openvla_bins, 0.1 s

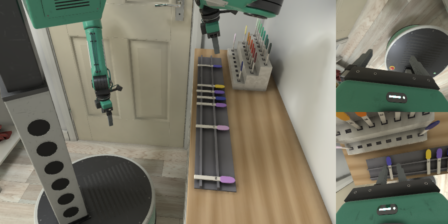R 197 -256 1084, 27 77 58, -10 62 -77, 27. L -317 25 1393, -1 78 62, 47 55 -69, 110. Camera 1412, 1 -78 -62

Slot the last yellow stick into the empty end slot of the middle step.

124 139 120 129 118 140 62 128 128 128 128 128 128 255
